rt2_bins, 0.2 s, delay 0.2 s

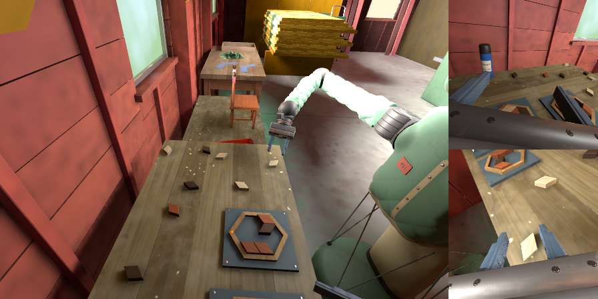R 586 -222 87, 33 71 -63, 91 -42 0, 53. L 698 443 239, 85 -51 -11, -52 -84 -12, 110. Base. Camera 857 552 657, -4 -81 -59, -100 3 3

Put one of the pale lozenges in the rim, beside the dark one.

0 128 128 119 128 128 129 133 128 128 128 128 128 128 0 128 128 128
